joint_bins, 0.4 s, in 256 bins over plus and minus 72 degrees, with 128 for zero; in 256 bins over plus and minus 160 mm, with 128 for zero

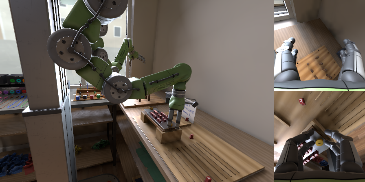R joints -5 -33 69 68 132 132 -90, 420 -164 102, 0 0 -100, -68 -73 0, 28, tips 19 -22 147, 18 22 147, -18 22 147, -18 -22 146. L joints 42 4 35 103 145 109 -106, 498 572 352, 59 52 -62, 78 -57 26, 126, tips 18 74 147, 18 -74 147, -18 -74 147, -18 74 147. Torso joints 762. Base. Camera 26 -619 425, 36 89 -27, 93 -36 5

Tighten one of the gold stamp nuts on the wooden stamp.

124 124 138 118 133 120 56 57 128 128 128 128 128 128 128 128 128 128 128 128 128 128 128 128 128 128 128 255 128 128 128 128 128 128 128 128 128 128 128 128 128 128 128 128
